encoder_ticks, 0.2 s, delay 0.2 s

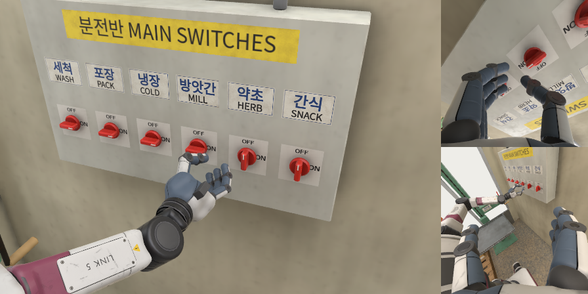R joints 142 72 81 144 113 30 -56, 334 -67 1440, 41 87 -29, 85 -48 -24, 126, tips 0 -75 145, 23 74 147, 0 74 147, -23 74 147. L joints 96 78 66 98 137 -27 -1, 675 495 1223, 100 -1 0, 0 69 73, 22, tips 0 20 144, 23 -18 146, 0 -19 146, -23 -19 146. Torso joints 342. Camera 66 250 1656, 81 29 -51, 34 -94 0
3664,2871,2972,3684,3339,2384,1410,126,0,-75,145,23,74,147,0,74,147,-23,74,147,3141,2935,2794,3163,3604,1743,2031,22,0,20,144,23,-18,146,0,-19,146,-23,-19,146,342

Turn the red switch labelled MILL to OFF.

3664,2870,2972,3683,3339,2384,1409,126,0,-75,145,23,74,147,0,74,147,-23,74,147,3144,2938,2797,3051,3405,1817,1809,22,0,20,144,23,-19,146,0,-19,146,-23,-19,146,341
